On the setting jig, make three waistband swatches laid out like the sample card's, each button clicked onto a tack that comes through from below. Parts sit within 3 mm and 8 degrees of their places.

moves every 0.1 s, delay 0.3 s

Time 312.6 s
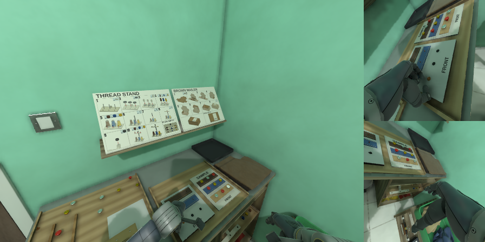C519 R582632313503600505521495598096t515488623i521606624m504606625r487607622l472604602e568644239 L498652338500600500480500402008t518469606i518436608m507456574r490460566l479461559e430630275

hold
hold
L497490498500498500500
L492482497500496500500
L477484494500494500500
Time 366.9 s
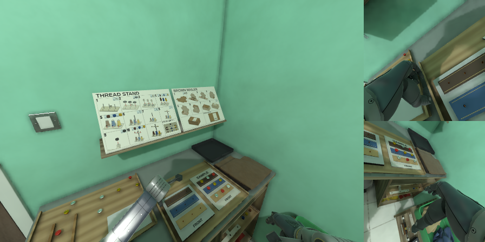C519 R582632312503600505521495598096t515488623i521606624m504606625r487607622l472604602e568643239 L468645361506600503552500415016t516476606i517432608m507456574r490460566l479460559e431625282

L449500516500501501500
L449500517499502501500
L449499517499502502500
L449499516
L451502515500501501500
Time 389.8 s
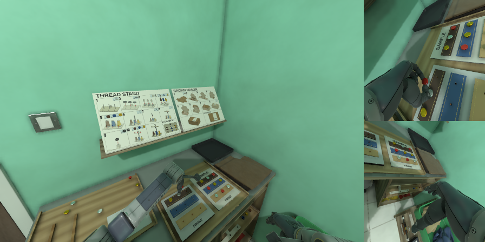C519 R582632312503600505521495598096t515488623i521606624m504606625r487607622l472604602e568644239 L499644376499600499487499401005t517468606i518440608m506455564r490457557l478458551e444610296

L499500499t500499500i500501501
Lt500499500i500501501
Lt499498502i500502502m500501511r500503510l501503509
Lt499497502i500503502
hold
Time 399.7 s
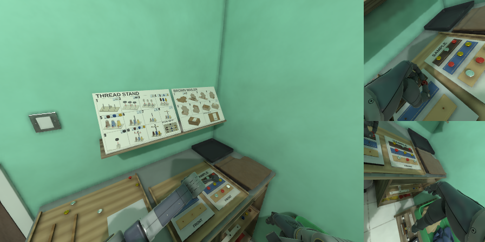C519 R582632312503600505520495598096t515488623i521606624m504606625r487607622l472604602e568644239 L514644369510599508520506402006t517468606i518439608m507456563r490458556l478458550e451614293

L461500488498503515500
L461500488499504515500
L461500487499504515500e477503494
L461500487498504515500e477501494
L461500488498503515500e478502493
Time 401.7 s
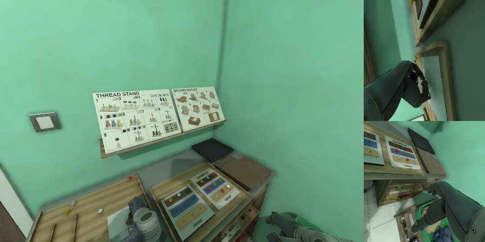C519 R582632312503600505521495598096t515488623i521606624m504606625r487607622l472604602e568644239 L439653347423563509489500401006t517468606i518439608m507456563r490458556l478458550e410622273

L502500499
hold
hold
L500499499
hold
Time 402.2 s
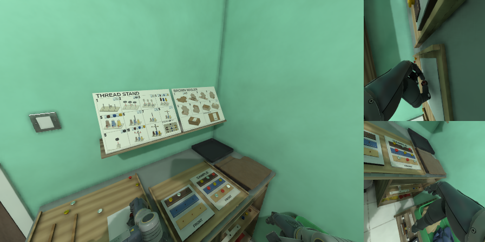C519 R582632312503600505521495598096t515488623i521606624m504606625r487607622l472604602e568644239 L440654347423563509489500401006t517468606i518439608m507456563r490458556l478458550e411622274

hold
L500500499
L501501499
L502501499
L502501499
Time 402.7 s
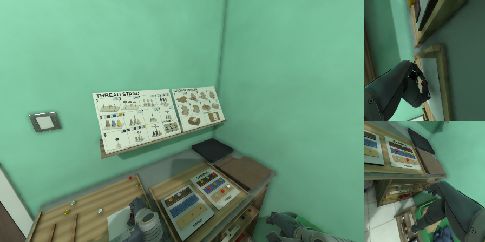C519 R582632312503600505521495598096t515488623i521606624m504606625r487607622l472604602e568644239 L440654347423563509489500401006t517468606i518439608m507456563r490458556l478458550e411622274

L502501499
L502500499
L502500499
hold
hold
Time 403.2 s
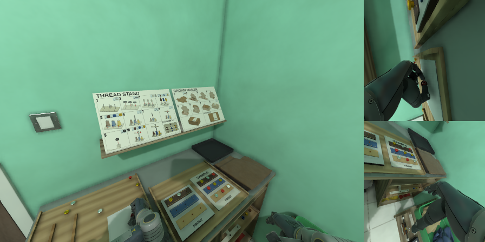C519 R582632313503600505521494598096t515488623i521606624m504606625r487607622l472604602e568644240 L441655347423563509489500401006t516468606i518439608m507456563r490458556l478458550e412622274

hold
L502500499
L503500498t501496498i501506498r500499500
L502500498t500499499i500502499r500499500
L501500499t500501500i500499500r500501500
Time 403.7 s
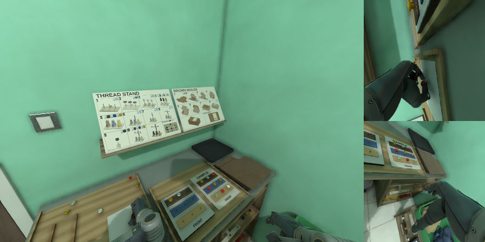C519 R582632313503600505521495598096t515488623i521606624m504606625r487607622l472604602e568644240 L442655347423563509489500401006t516468606i518439608m507456563r490458556l478458550e412622275

Lt500503500i500498500r500501500
Lt500504501i500496500
Lt500507500i499492499m500501504r500501502l500501501
Lm500501506r500501506l501502505
Lm500499507r500501505l500502504
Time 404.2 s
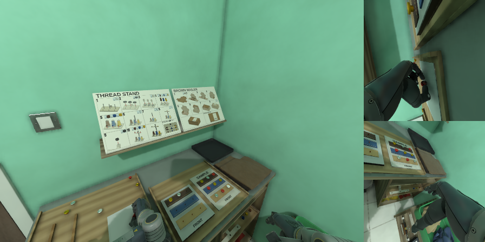C519 R582632313503600505521495598096t515488623i521606624m504606625r487607622l472604602e568644239 L443655347423563509489500401008t516469606i518438608m507456563r490458556l478458550e413622275

Li500499500m500500506l501502506
Lm500500505r500500502
Lm499501504l501500504
L500496499r500500502l500500502
L500492499500500499500m500500501r500500503
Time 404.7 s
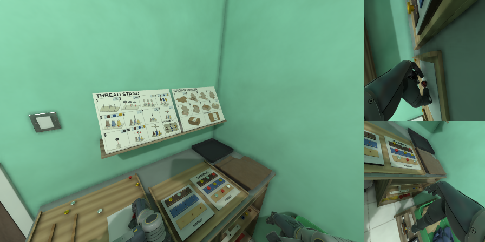C519 R582632312503600505521495598096t515488623i521606624m504606625r487607622l472604602e568644239 L443655347423563509489500401018t516476606i517430607m507456571r491459561l479461556e413622275

L499490499499500493500t500497499i500503499m500500499
L498491499499500487500t501500500i499500500m500499500
L498493499499500484500t500498500i500502500e491501491
L499496499498500483500t500500501i500500501m500500501e491501490
L499498499498500484500
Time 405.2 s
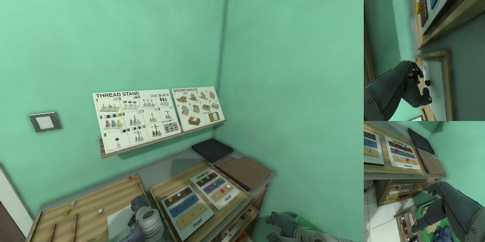C519 R582632312503600505521495598096t515488623i521606624m504606625r487607622l472604602e568644239 L442652347428569508489500401016t516475606i517431607m506457573r491459565l479461559e412622274

L498499499498500484500
L498498499498500484500
L498498499499500484500
L498498499499500483500
L498498499498500483500
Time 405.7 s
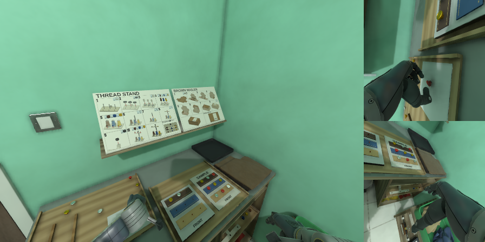C519 R582632312503600505521495598096t515488623i521606624m504606625r487607622l472604602e568644239 L443651347453588505489500401016t517475607i517431608m506457574r491459565l479461559e408624268

L499499499498500484500
L498499500499500484500
L498499500499500484500e497502490
L498499499498500485500
L499498499499500491500
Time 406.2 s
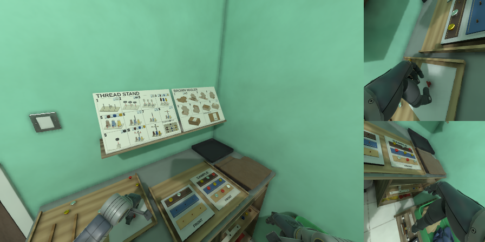C519 R582632313503600505521495598096t515488623i521606624m504606625r487607622l472604602e568644240 L443651347482598502489500401016t517475607i517431608m506457574r491459565l479461559e406627261

L500499499
hold
L500500499500500500500
Lt501496500i501505500
L495499499t501495500
L491498499500501500500i501505500
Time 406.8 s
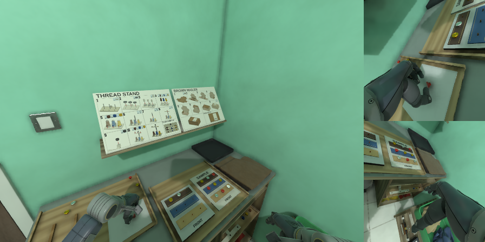C519 R582632313503600505521495598096t515488623i521606624m504606625r487607622l472604602e568644239 L443651347500600500489500401016t517475607i517431608m506457574r491459565l479461559e406628257

L489498500500502500500i500505500
L489499500500502500500t500499500i500505500
L493499499t500498500i500505500
L498500499t500497500i501505500
L500503499t500496500
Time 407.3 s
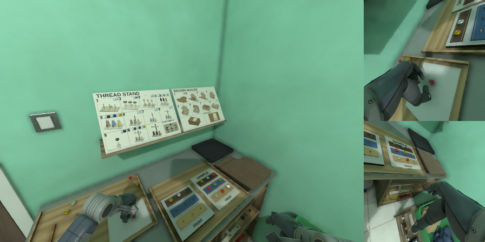C519 R582632313503600505521494598096t515488623i521606624m504606625r487607622l472604602e568644240 L440650347500600500487500401007t518470607i518438608m506457574r491459565l479461559e405628256

L501506499t500496499
L501507499t500496499
L500507499
L502504499t500499500
L505501498t500500499i500503498m500500499
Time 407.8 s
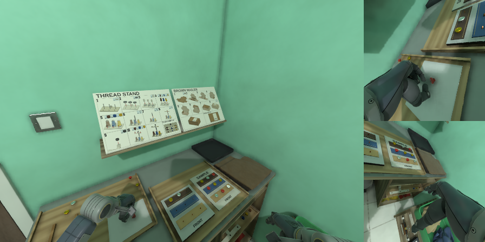C519 R582632313503600505521495598096t515488623i521606624m504606625r487607622l472604602e568644239 L438652347500600500487500401000t518465607i519444608m506457574r491459565l479461559e405629254

L507499498t500499500i500500499m500499500
L507499498t500500499i500502499m500499500
L507499499t500497499i500503499m500500498r499500499l500499499
L507499499t501495498i501506498m500500497r499500497l501500497
L506499498t500500501i500499501m500500501r500500501l500500501
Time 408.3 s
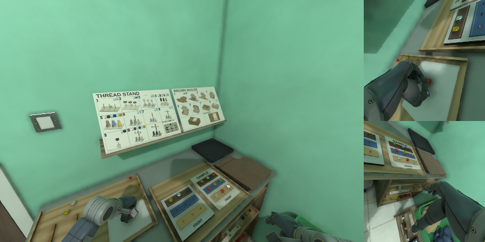C519 R582632313503600505521494598096t515488623i521606624m504606625r487607622l472604602e568644239 L441654347500600500486500401000t518463606i519445607m506456574r491459565l479461559e406630254

L506500498t500501502i500497502m500500502
L506500498i499497501r500500502l500500502
L507499498m500500501
L507499498
L506499498
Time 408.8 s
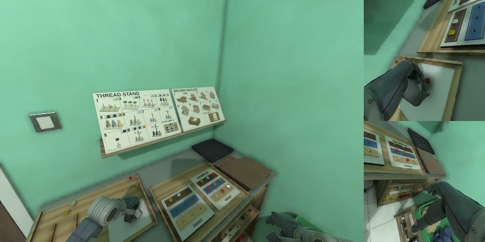C519 R582632313503600505521495598096t515488623i521606624m504606625r487607622l472604602e568644240 L444654346500600500486500401000t518462606i519445608m506456574r490459566l478461560e407630255

L503495499e497497504
L501491499t500504499i500496500e495495505
L498492500t499512500i498487500
L496495500t499513501
L496498499
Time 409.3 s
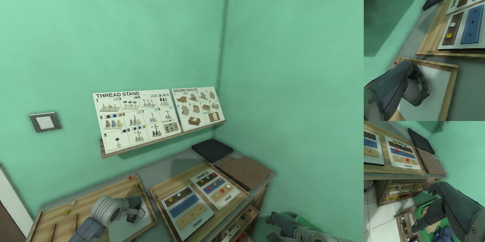C519 R582632313503600505521495598096t515488623i521606624m504606625r487607622l472604602e568644240 L447652346500600500487500401000t518462607i519445608m506456574r490459566l478461560e407630256

Lt500503500
Li500499500
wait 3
L499506500
L498513501
L498514500
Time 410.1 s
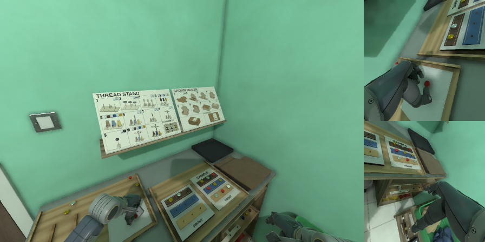C519 R582632313503600505521495598096t515488623i521606624m504606625r487607622l472604602e568644240 L446651346500600500487500401016t517475607i517431608m506456574r490459566l478461560e406629257

L499512499t500495500i500504500
L500508499i500505500
L500503499i501505500
L500501499i500505500
Li500505500
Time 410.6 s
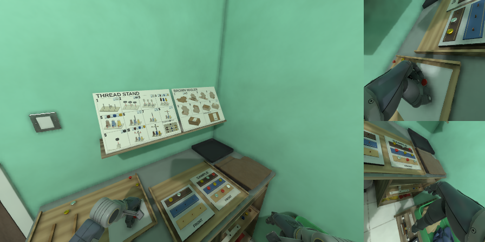C519 R582632313503600505521495598096t515488623i521606624m504606625r487607622l472604602e568644239 L445657346500600500487500401014t517474607i517432608m506456574r490459566l478461560e408631254

Lt500498499i500505500
Lt500500499i500501499
Lt501497498i501503498m500500497r500500498l501500498
Lt501494497i501505497r500500497
L500499499t501495498m500500497r500500497l501500497
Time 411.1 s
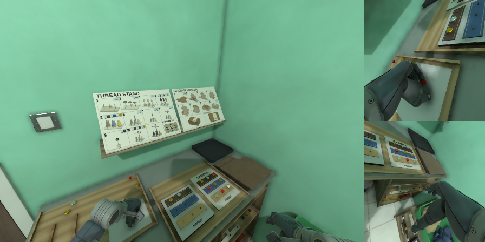C519 R582632313503600505521494598096t515488623i521606624m504606625r487607622l472604602e568644240 L445657347500600500487500401007t517470607i518439608m506456574r490459566l478461560e408631254

L500490499t500494498i501507498m500500497r500500497
L503479501m500500497r500500497l501500497
L515473507500501500500m500500497r500500497
L528474514i501507497m500500497r500500497l500500498e499481536
L539481520500501500500m500500497r500499497l500500498e506480541
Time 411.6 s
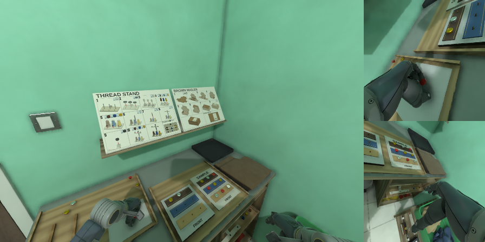C519 R582632313503600505521495598096t515488623i521606624m504606625r487607622l472604602e568644240 L445656346500600500487500401006t518468606i518439607m506456570r490460563l479461557e408631255

L544488523e515483541
L546493523500501500500m500500497r500499498l500499498e521484538
L546496523501502500500e525484535
L546498523e528484532
L546499523m500499499r499499499l500499499e531484530
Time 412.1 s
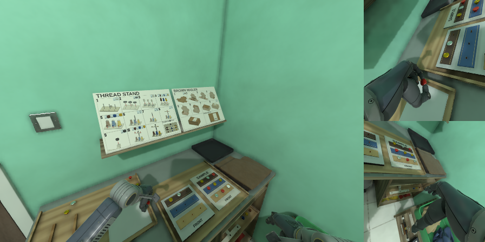C519 R582632313503600505521495598096t515488623i521606624m504606625r487607622l472604602e569644239 L461645355500600499485500401005t518468606i518439608m506456566r490459558l479461553e410622273

L546499524501501500500e534483528
L546500524e537482525
L544501522501501499500e538482521
L539503520501501499500
L527509514501501500500
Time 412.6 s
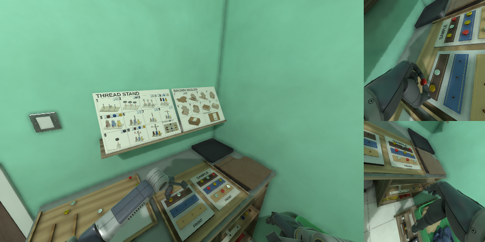C519 R582632312503600505521494598096t515488623i521606624m504606625r487607622l472604602e568644239 L485644367500600500483500401006t518468606i518439608m506456563r490458557l478459551e426612291

L514514508
L504510503
L500503500
hold
hold
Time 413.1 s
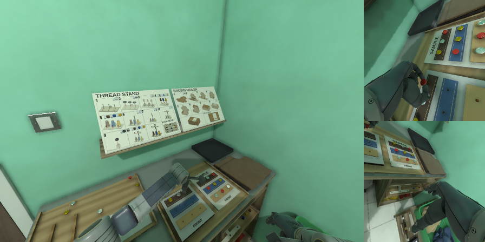C519 R582632312503600505521495598096t515488623i521606624m504606625r487607622l472604602e568644239 L506648378500600500481500402006t518468606i518439608m506455563r490458556l478459551e443605298

L499504499
L500508499
L500509499
L499507499t500496498i501506497r500499499l500499500
L499505499500501500500t500499499i500502499r500499500l500499500
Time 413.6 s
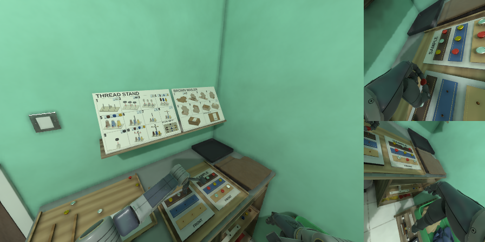C519 R582632312503600505521495598096t515488623i521606624m504606625r487607622l472604602e568644239 L506649379500600501481500402006t518468606i518439608m506455563r490458556l478459551e444606298

L500503499t500501500i500499500r500501500l500501500
Lt500502500i500498500r500501500l500501500
Lt500504500i500497500
Lt500505500i500496499
Lt499505500i499495500m500501505r500501502l501500503
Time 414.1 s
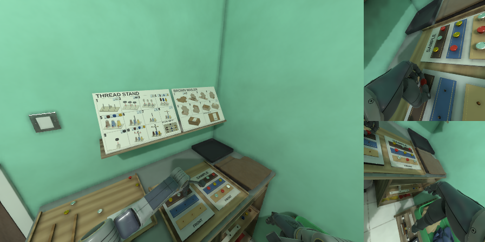C519 R582632312503600505521495598096t515488623i521606624m504606625r487607622l472604602e568644239 L506653379500600500480500402006t518468606i518438608m506455563r490457556l478458551e445607297

Lt499503500m500502507r500501506l501501503
L498497498m500502507r500501505l501501506
L497488497500498500500m500500506
L493480495500496499500m500499504r500500502l501501504
L479480487500493499500m500499503r500500502
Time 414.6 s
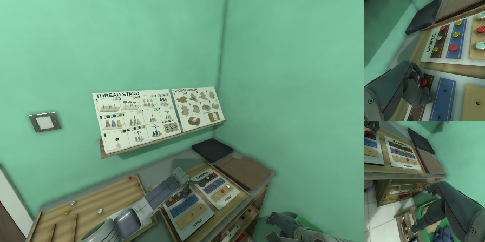C519 R582632312503600505521495598096t515488623i521606624m504606625r487607622l472604602e568644239 L507653379500600500480500402016t517475606i517432608m506457567r490459559l478460553e445607297

L464486478500490500500r500500502e469510491
L456492473500489500500r500500502l500500501e464514485
L453497471499489500500r500500502
L452500470499489500500r500500502
L453501470499490501500
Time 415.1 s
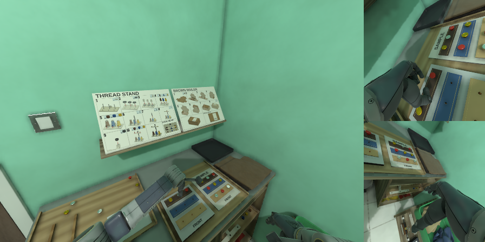C519 R582632312503600505521495598096t515488623i521606624m504606625r487607622l472604602e568644239 L498645373500600501491501400016t517475606i517431608m506456574r490460564l479461559e436609295

L453500470499490501500e473517473
L452500470500489500500e475515471
L452501470499489500500
L453500470499489501500
L453500470499489501500
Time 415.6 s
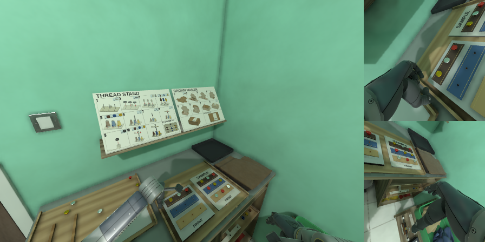C519 R582632312503600505521495598096t515488623i521606624m504606625r487607622l472604602e568644239 L472644358501600501511501401016t517475606i517431608m506456574r490460566l478461559e419620281

L453501471499489501500e487513464
L453501471499489500500e489511463
L453500470500490500500e494512462
L453500470500490501500e498512462
L454500471499489501500e501510465
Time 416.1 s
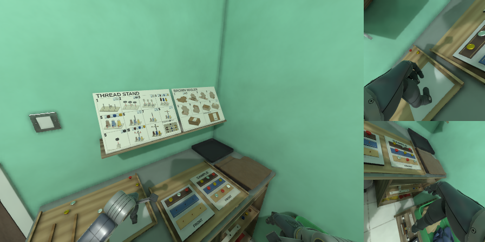C519 R582632312503600505521495598096t515488623i521606624m504606625r487607622l472604602e568643239 L448644343500600501530500405016t517475606i517431608m506456574r490460566l478461559e409629262

L454500471499489500500e504508467
L454500471499489500500e506507468
L453500471500489500500e508506471
L454501471500490501500e509506473
L456503472499490501500e511505477
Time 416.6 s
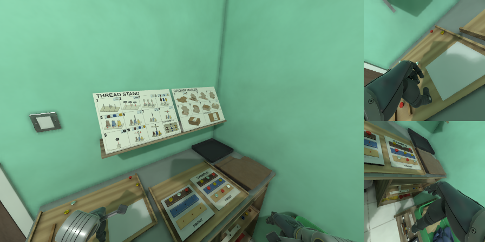C519 R582632313503600505521495598096t515488623i521606624m504606625r487607622l472604602e569644240 L419645326501600501551500414016t517475606i517431608m506456574r490460566l478461559e409635240

L460507475499489500500e514505482
L471513482500490500500e517506487
L484516490500492501500e517507492
L494511496500495501500
hold
